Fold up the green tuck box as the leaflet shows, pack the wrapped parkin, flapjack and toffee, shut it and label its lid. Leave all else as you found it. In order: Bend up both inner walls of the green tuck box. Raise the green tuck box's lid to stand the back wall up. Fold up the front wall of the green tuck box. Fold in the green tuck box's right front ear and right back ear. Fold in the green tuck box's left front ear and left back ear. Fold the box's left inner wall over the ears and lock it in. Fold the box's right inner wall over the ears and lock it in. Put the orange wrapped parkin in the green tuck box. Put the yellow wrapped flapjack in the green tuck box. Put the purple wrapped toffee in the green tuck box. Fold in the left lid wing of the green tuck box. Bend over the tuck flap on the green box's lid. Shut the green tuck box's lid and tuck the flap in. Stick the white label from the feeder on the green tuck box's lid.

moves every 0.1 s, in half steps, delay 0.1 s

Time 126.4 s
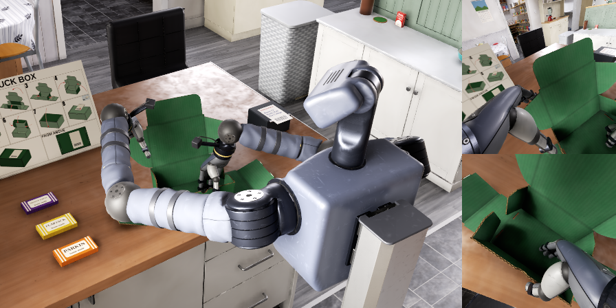C535 R497791604508587452452546575077t519513625i522606624m504603625r488604622l472603603e584750605 L445759619540591512529500404096t515512623i521399626m504394626r487393621l472397603e445729513

L522490453
L522490457
L522492457
L522492457e484492451
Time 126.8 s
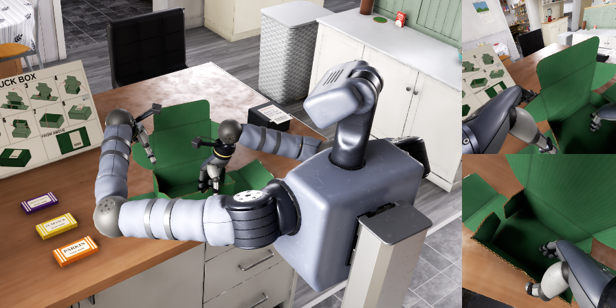C535 R497791604508587452452546575077t519513625i522606624m504603625r488604622l472603603e584750605 L450756609540591513530500404096t515512623i521399626m504394626r487393621l472397603e441730501

L520492458
L514494467
L509498482
L499500502i500495498
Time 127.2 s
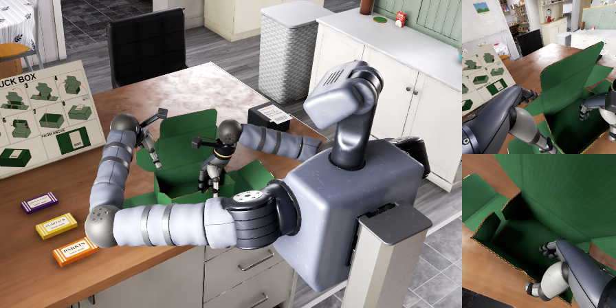C535 R497791604508587452452546575077t519513625i522606624m504603625r488604622l472603603e584750605 L454754601540591513530500404096t515512623i521398625m504394626r487393621l472397603e439729494

L489504519i500495498
L481504534i500494498
L477502540i500494498
L466486530i500497499
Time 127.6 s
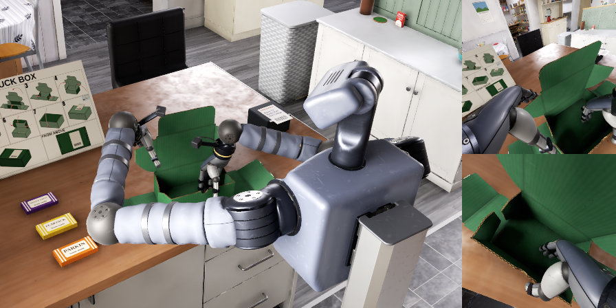C535 R497791604508587452452546575077t519513625i522606624m504603625r488604622l472603603e584750605 L452754606540591512529500404096t515512623i521393624m504394626r487393621l472397603e440729499

L452466510
L438446490i500502501
L430432477
L427426473
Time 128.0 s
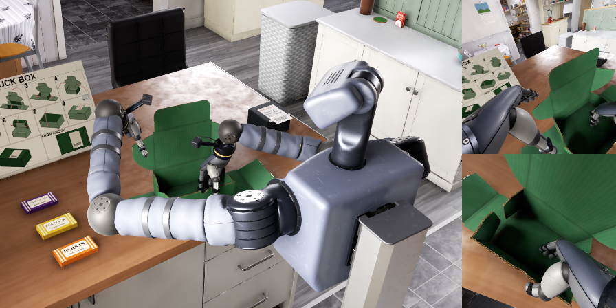C535 R497791604508587452452546575077t519513625i522606624m504603625r488604622l472603603e584750605 L440742604540591512529500404096t515512623i521394624m504394626r487393621l472397603e439724500

L432432475
L456458486
L482488498
hold
